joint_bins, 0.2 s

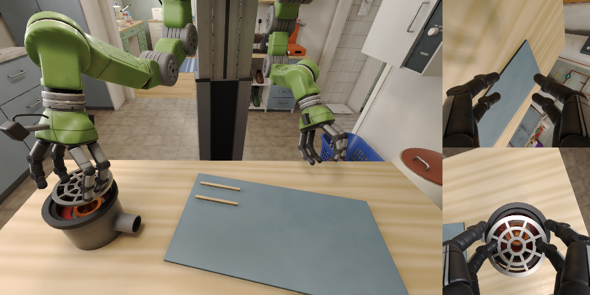R joints 25 -6 65 60 140 120 -131, 557 -416 158, 34 -15 -93, -41 -91 0, 88, tips 18 -52 147, 18 52 146, -18 40 147, -18 -40 147. L joints -8 -46 49 104 144 75 14, 486 200 102, 71 14 -69, 60 38 70, 52, tips 18 34 146, 18 -34 146, -18 -34 146, -18 35 146. Torso joints 773. Base. Camera 866 -178 468, -78 14 -61, 16 99 3

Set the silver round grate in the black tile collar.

129 128 128 128 129 128 128 178 128 128 128 128 128 128 128 128 128 128 128 128 128 128 128 128 128 128 128 106 128 128 128 128 128 128 128 128 128 128 128 128 128 128 128 128
